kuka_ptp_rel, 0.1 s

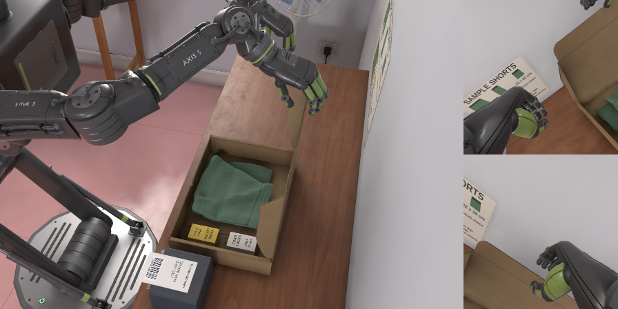R joints 101 2 -80 52 55 -73 52, 688 18 379, 21 1 -98, 98 0 21, 34, tips 15 22 124, 21 71 125, 4 71 125, -13 72 122, -28 74 109. L joints 72 54 -53 94 63 -74 31, 589 287 283, 8 -8 -99, -99 8 -8, 4, tips 15 -37 124, 21 -56 125, 4 -57 125, -12 -57 122, -28 -59 109. Torso joints 409. Base. Camera 734 -757 1041, -17 66 -73, 97 25 0

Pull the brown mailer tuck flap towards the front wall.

R: PTP_REL {A1 -0.16, A2 -0.01, A3 -0.05, A4 -0.02, A5 -0.11, A6 0.14, A7 0.05}
R: GRIP(33.1)
L: GRIP(4.3)
